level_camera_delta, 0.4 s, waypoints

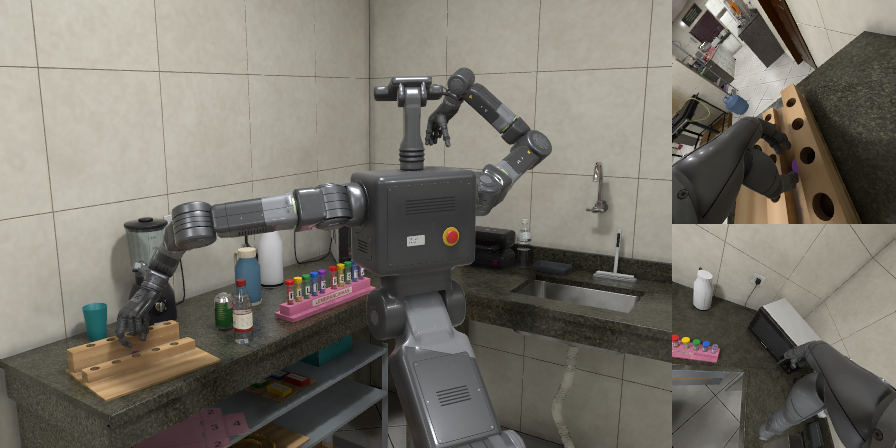R 337 141 2077, 0 100 0, -40 0 92, 96, tips 15 -12 123, 21 106 124, 4 106 125, -13 107 122, -28 104 102. L -550 623 1581, 0 100 0, 59 0 81, 34, tips 15 -22 124, 24 -71 125, 6 -71 125, -10 -40 66, -21 -39 59. Base. Camera 681, 0 19 98, 100 1 0

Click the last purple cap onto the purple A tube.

R500500500 L502535502500499501499t499500500i500500500m500500500r500500500l500500500 B500500500
